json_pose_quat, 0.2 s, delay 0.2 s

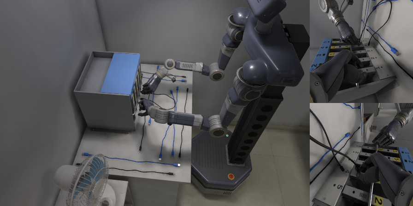R 591 -58 122, 78 0 -62, 1 100 1, 0, tips 18 37 124, 17 58 126, 7 45 63, -10 43 56, -22 42 51. L 581 125 145, 72 -6 -69, 3 100 -5, 9, tips 15 -30 124, 15 -64 126, 7 -44 74, -10 -40 66, -21 -39 60. Base. Camera 384 950 1234, 9 -63 -77, -99 -11 -2
{"right": {"position": [0.591, -0.058, 0.122], "rotation": [0.435, 0.007, 0.900, 0.005], "gripper": 0.000, "thumb": [0.018, 0.037, 0.124], "index": [0.017, 0.058, 0.126], "middle": [0.007, 0.045, 0.063], "ring": [-0.010, 0.043, 0.056], "little": [-0.022, 0.042, 0.051]}, "left": {"position": [0.581, 0.125, 0.145], "rotation": [0.394, 0.005, 0.919, -0.031], "gripper": 0.009, "thumb": [0.015, -0.030, 0.124], "index": [0.015, -0.064, 0.126], "middle": [0.007, -0.044, 0.074], "ring": [-0.010, -0.040, 0.066], "little": [-0.021, -0.039, 0.060]}, "base": [0.000, 0.000, 0.000]}

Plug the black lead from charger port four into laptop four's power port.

{"right": {"position": [0.587, -0.057, 0.122], "rotation": [0.438, 0.010, 0.899, 0.004], "thumb": [0.018, 0.035, 0.125], "index": [0.017, 0.059, 0.126]}, "left": {"position": [0.583, 0.125, 0.145], "rotation": [0.393, 0.005, 0.919, -0.031], "middle": [0.007, -0.043, 0.074]}}
